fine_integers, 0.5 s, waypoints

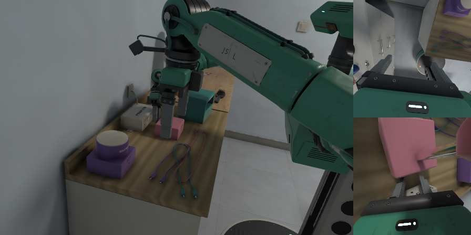R 696 -127 45, -20 48 -85, -2 87 49, 39. L 467 460 349, 0 0 -100, 0 -100 0, 110. Base. Camera 349 959 588, 20 -89 -41, -96 -27 12
69615,-12731,4500,960,-28562,-7540,3942,46668,46038,34867,31400,3,-43,11000,0,0,0

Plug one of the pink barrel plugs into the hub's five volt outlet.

66320,-12601,4172,941,-28577,-7557,3942,46578,46013,34844,31411,3,-20,11000,-23,-22,0
